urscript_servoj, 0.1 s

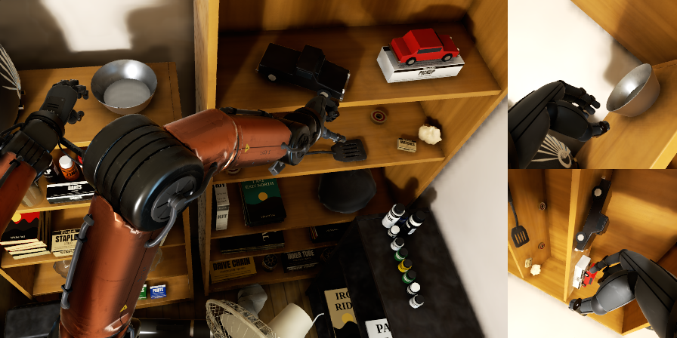R joints 67 2 -32 110 -18 -16 -48, -50 -750 1519, -60 -57 -56, 69 -72 0, 35, tips 13 7 105, 13 72 105, 6 36 63, -9 34 56. L joints -71 74 -24 62 -34 -12 46, 394 -493 1478, 27 -51 -82, -39 72 -58, 23, tips 13 -21 104, 18 -57 105, 3 -57 105, -10 -58 102. Torso joints 530. Camera -170 -172 2214, 23 -48 -85, -82 -57 10
servoj([1.1652, 0.0399, -0.5568, 1.9152, -0.3142, -0.2842, -0.8454]) # right
rq_move(146) # right
set_thumb([0.013, 0.007, 0.105]) # right
set_index([0.013, 0.072, 0.105]) # right
set_middle([0.006, 0.036, 0.063]) # right
set_ring([-0.009, 0.034, 0.056]) # right
servoj([-1.2426, 1.3000, -0.4160, 1.0907, -0.5987, -0.2170, 0.7970]) # left
rq_move(182) # left
set_thumb([0.013, -0.021, 0.104]) # left
set_index([0.018, -0.057, 0.105]) # left
set_middle([0.003, -0.057, 0.105]) # left
set_ring([-0.010, -0.058, 0.102]) # left
set_torso([0.530])

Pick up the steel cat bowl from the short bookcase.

servoj([1.1654, 0.0396, -0.5570, 1.9154, -0.3164, -0.2842, -0.8432]) # right
rq_move(145) # right
set_middle([0.006, 0.036, 0.062]) # right
servoj([-1.2492, 1.3077, -0.4179, 1.0798, -0.5911, -0.2095, 0.7975]) # left
rq_move(183) # left
set_thumb([0.013, -0.021, 0.105]) # left
set_index([0.018, -0.057, 0.106]) # left
set_ring([-0.011, -0.058, 0.102]) # left
